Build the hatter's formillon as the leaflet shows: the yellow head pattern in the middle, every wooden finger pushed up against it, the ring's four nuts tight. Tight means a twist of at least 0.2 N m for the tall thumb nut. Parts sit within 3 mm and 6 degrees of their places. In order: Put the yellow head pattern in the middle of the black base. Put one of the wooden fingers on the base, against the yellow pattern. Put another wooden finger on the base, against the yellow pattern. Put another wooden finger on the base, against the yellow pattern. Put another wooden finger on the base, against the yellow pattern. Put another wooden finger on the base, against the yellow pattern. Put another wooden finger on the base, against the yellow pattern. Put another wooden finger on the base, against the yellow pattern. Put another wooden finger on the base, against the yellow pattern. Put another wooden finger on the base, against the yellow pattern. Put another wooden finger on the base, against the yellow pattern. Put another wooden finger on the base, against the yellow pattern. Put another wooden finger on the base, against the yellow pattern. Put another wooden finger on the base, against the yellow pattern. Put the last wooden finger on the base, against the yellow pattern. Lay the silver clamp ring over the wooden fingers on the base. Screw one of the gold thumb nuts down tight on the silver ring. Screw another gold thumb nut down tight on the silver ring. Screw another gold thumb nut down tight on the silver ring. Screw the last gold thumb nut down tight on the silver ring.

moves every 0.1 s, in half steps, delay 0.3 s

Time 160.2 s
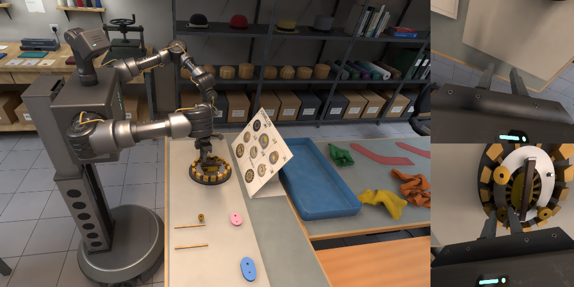C538 R499709485500600500517500401025e494615429 L502696541500600500407500463035e458599575

R499500498500620500500e500498500
R499500498500620500500e501502497
R499500498500620500500e500498500
R499500498500620500500
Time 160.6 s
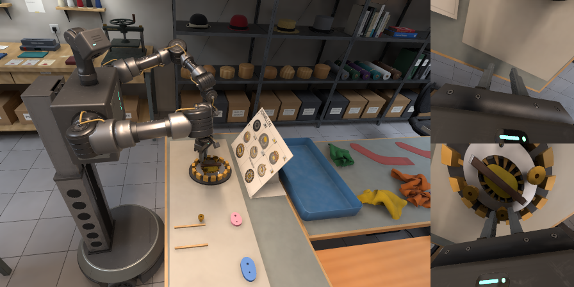C538 R499709485500600500433500426025e494615429 L502696541500600500407500463035e458599575

R499500498500622500500e500500500
R499500498500620500500e500500500
R497500499500620500500e499498503
R497500499500620500500e500502500
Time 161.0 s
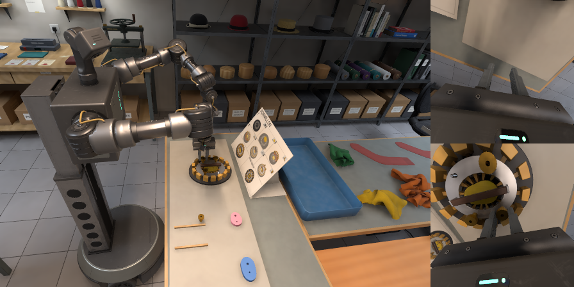C538 R500709485500600500401500517025e495616429 L502696541500600500407500463035e458599575

R497500499500612500500
R499500498500570500500
hold
R499500498501504502500
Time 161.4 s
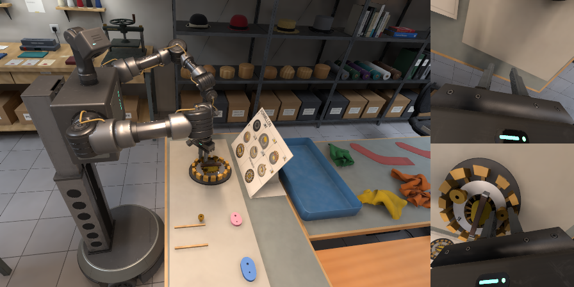C538 R499709485500600500449500586025e495617429 L502696541500600500407500463035e458599575

hold
hold
hold
R499500498500450500510
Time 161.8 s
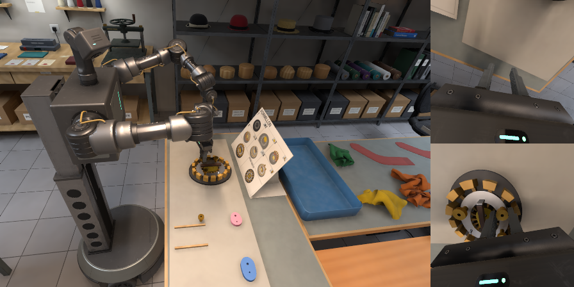C538 R499709485500600500460500592025e495618428 L502696541500600500407500463035e458599575

R499500498500400500507e495472509
R498500501500378500500
R499498503500378500500
R500498500500378500500
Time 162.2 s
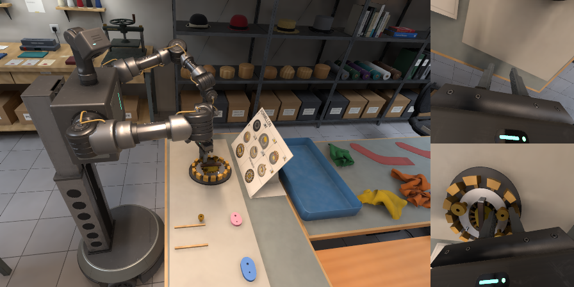C538 R499709484500600500423500564034e495615429 L502696541500600500407500463035e458599575

R500500500500380500500e492468512
R500500500500378500500
R500498500500378500500
R500498500500380500500e490468511
